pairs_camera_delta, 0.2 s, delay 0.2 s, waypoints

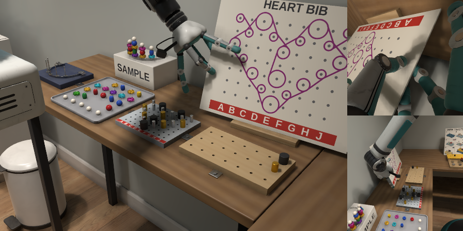R 108 -130 987, 61 79 8, 38 -38 84, 2, tips 0 -9 146, 90 -29 145, 6 7 147, -7 7 147, -100 -33 140. Base. Camera 1280, -1 -88 -47

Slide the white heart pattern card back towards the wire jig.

position x=-13 y=-6 z=+11 rotation rx=+0.4 ry=+0.8 rz=+0.6 grip=-2 thumb thumb_x=+0 thumb_y=+5 thumb_z=-3 index index_x=+0 index_y=+0 index_z=+0 middle middle_x=-5 middle_y=-6 middle_z=-4 ring ring_x=+6 ring_y=-6 ring_z=-5 little little_x=+0 little_y=+0 little_z=+0 | base forward=-1 left=+0 turn_left=+0.0
